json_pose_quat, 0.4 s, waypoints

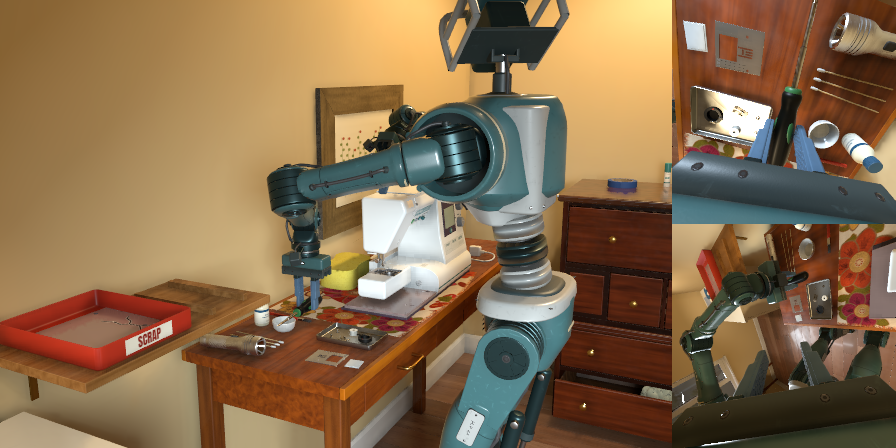R 362 -125 1123, -1 70 -71, 0 -71 -70, 45. L 466 64 851, 0 0 -100, 100 3 0, 29. Base. Camera -365 1397 1382, 48 -85 -21, -87 -49 -2
{"right": {"position": [0.362, -0.125, 1.123], "rotation": [0.380, -0.925, -0.003, 0.005], "gripper": 0.045}, "left": {"position": [0.466, 0.064, 0.851], "rotation": [0.001, 0.695, 0.719, -0.002], "gripper": 0.029}, "base": [0.000, 0.000, 0.000]}

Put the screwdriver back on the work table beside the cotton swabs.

{"right": {"position": [0.361, -0.125, 1.123]}, "left": {"position": [0.466, 0.064, 0.830], "rotation": [0.002, 0.696, 0.718, -0.002], "gripper": 0.000}}
